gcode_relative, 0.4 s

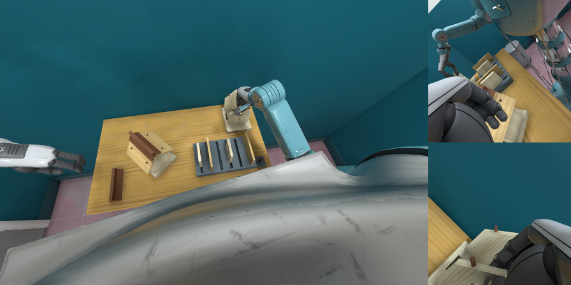R 459 -249 135, 5 0 -100, 100 -8 5, 5, tips 16 36 124, 20 56 126, 5 56 126. L 327 338 239, 0 0 -100, 10 99 0, 38, tips 15 -20 124, 21 -73 125, 4 -73 125. Base. Camera 95 -18 651, 42 -13 -90, -29 -96 0

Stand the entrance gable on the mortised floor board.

T1 G91 G1 X2.0 Y-0.4 Z-3.3 A0.0 B0.0 C0.0 S0.0
T1 M100 (thumb) -1.6 -13.6 4.5
T1 M100 (index) 0.4 10.2 4.4
T1 M100 (middle) -0.3 5.9 2.4
T2 G91 G1 X0.0 Y0.0 Z0.0 A0.0 B0.0 C0.0 S38.0
